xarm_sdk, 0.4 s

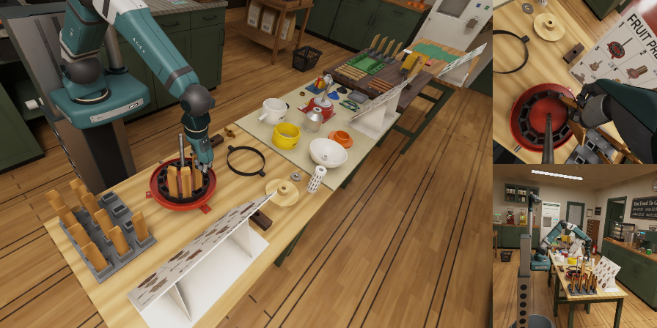R 543 75 1008, -60 -1 -80, 80 1 -60, 0, tips 18 53 118, 23 62 91, 5 63 94. Base. Camera 989 -294 1585, -38 59 -71, 75 65 13
arm.set_servo_cartesian([543.4, 74.6, 1007.7, -142.9, 0.0, 90.6])
arm.set_gripper_position(0)
arm.move_thumb(18.3, 53.3, 118.0)
arm.move_index(22.6, 61.8, 91.2)
arm.move_middle(4.7, 63.0, 94.2)
base.move(0.0, 0.0, 0.0)

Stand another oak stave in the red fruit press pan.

arm.set_servo_cartesian([547.6, 73.4, 995.9, -142.9, 0.0, 90.1])
arm.set_gripper_position(3)
arm.move_thumb(18.7, 57.2, 116.4)
arm.move_index(22.5, 61.9, 91.5)
arm.move_middle(4.7, 63.1, 94.4)
